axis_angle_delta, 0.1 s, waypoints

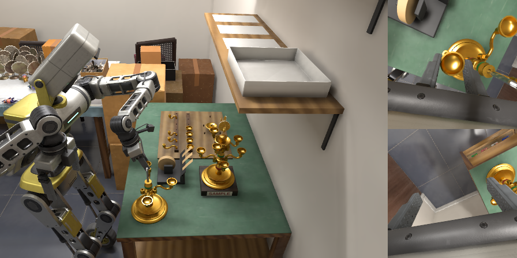R 280 -319 348, 0 0 -100, 0 100 0, 110. L 409 -25 182, 35 12 -93, 45 -89 5, 37. Base. Camera 735 -818 966, -14 80 -58, 98 21 5

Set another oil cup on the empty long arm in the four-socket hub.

right position: -0.1 -0.1 0.0
left position: 0.2 0.9 -0.4; rotation: 0.10 0.07 0.99 0.5; gripper: 0.0
base: 0.0 0.0 0.0
